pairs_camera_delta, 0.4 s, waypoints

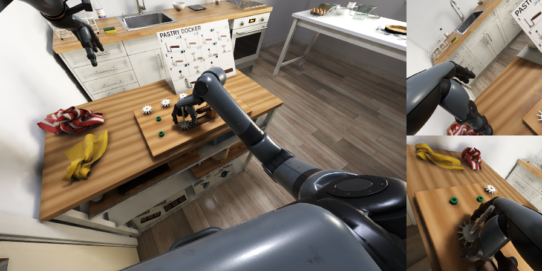R -77 -56 633, -5 78 62, -91 -30 30, 39, tips 17 8 124, 27 85 125, 6 44 75, -13 40 67. L -386 -290 534, 0 61 79, 31 75 -58, 96, tips 17 13 122, 29 -106 123, 6 -107 125, -18 -107 121. Camera 523, 0 -61 -79

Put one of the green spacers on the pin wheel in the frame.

R: position x=-10 y=-60 z=-88 rotation rx=+0.1 ry=-0.2 rz=+0.2 grip=-17 thumb thumb_x=+0 thumb_y=+12 thumb_z=+0 index index_x=-1 index_y=-12 index_z=+0 middle middle_x=+0 middle_y=+0 middle_z=-1 ring ring_x=+0 ring_y=+0 ring_z=+0 | L: position x=+0 y=+0 z=+0
